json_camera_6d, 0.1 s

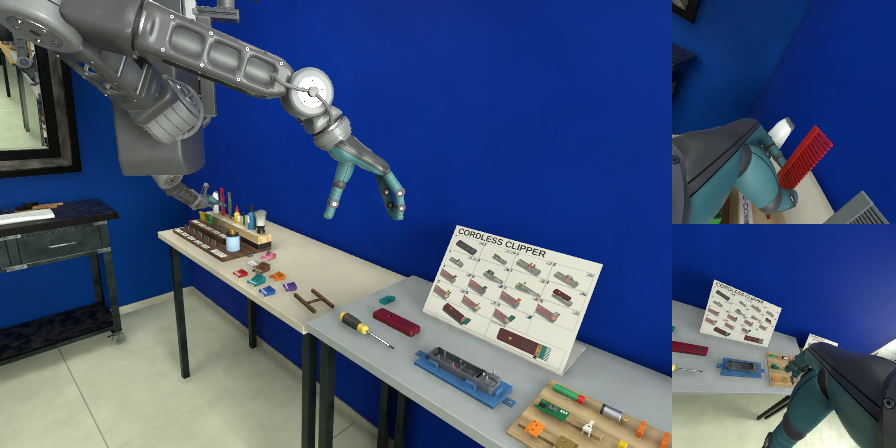R 46 -22 727, -3 95 30, 98 -3 22, 96, tips 15 -12 123, 21 106 124, 4 106 125, -13 107 122. L -576 -103 2068, 68 24 70, 65 25 -72, 19, tips 14 -23 124, 15 -70 125, 6 -45 64, -10 -43 57. Base. Camera 1534, 3 -95 -30
{"right": {"position": [0.046, -0.022, 0.727], "rotation": [-0.215, -0.298, 0.930, 0.976, -0.033, 0.216], "gripper": 0.096, "thumb": [0.015, -0.012, 0.123], "index": [0.021, 0.106, 0.124], "middle": [0.004, 0.106, 0.125], "ring": [-0.013, 0.107, 0.122]}, "left": {"position": [-0.576, -0.103, 2.068], "rotation": [0.350, -0.937, -0.011, 0.648, 0.251, -0.719], "gripper": 0.019, "thumb": [0.014, -0.023, 0.124], "index": [0.015, -0.070, 0.125], "middle": [0.006, -0.045, 0.064], "ring": [-0.010, -0.043, 0.057]}, "base": [0.000, 0.000, 0.000]}

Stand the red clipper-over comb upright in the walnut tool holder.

{"right": {"position": [0.046, -0.022, 0.727], "rotation": [-0.215, -0.298, 0.930, 0.976, -0.033, 0.216], "gripper": 0.096, "thumb": [0.015, -0.012, 0.123], "index": [0.021, 0.106, 0.124], "middle": [0.004, 0.106, 0.125], "ring": [-0.013, 0.107, 0.122]}, "left": {"position": [-0.577, -0.097, 2.069], "rotation": [0.350, -0.937, -0.010, 0.648, 0.250, -0.720], "gripper": 0.004, "thumb": [0.013, -0.032, 0.123], "index": [0.016, -0.063, 0.124], "middle": [0.006, -0.045, 0.064], "ring": [-0.010, -0.043, 0.057]}, "base": [0.000, 0.000, 0.000]}
